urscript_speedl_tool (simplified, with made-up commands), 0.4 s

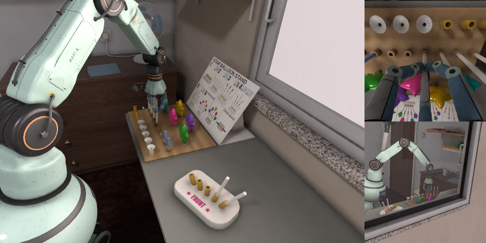R -104 546 917, 0 100 0, 16 0 99, 5, tips 0 -11 146, 8 4 146, -10 6 146. Base. Camera 652, 2 56 83, 100 -3 0

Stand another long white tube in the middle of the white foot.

speedl(in_tool([-0.045, -0.075, -0.109, 0.00, 0.01, -0.06]), a=5)
rq_move(255)
set_thumb([0.000, 0.000, 0.000])
set_index([0.000, 0.000, 0.000])
set_middle([0.000, 0.000, 0.000])
set_base([0.000, 0.000, 0.000])
